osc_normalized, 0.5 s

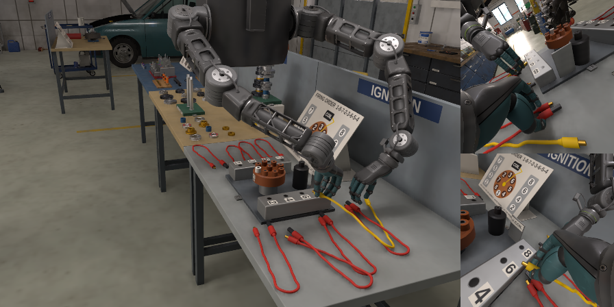R 501 85 901, -15 -6 -99, -33 94 -1, 10, tips 15 31 125, 21 55 126, 4 56 126, -14 51 122. L 500 245 857, -10 0 -99, 0 100 0, 28, tips 15 -25 124, 21 -68 125, 4 -69 125, -12 -69 122. Base. Camera 1448 -568 1500, -87 31 -39, 33 94 2

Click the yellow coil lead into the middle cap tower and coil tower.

[0.000, 0.000, 0.000, 0.000, 0.000, 0.000, 1.00, 0.000, 0.000, 0.000, 0.000, 0.000, 0.000, 0.000, 0.000, 0.000, 0.000, 0.000, 0.000, -0.011, -0.030, -0.170, 0.000, 0.000, 0.014, 0.42, 0.000, 0.000, 0.000, 0.000, 0.000, 0.000, 0.000, 0.000, 0.000, 0.000, 0.000, 0.000, 0.000, 0.000, 0.000]
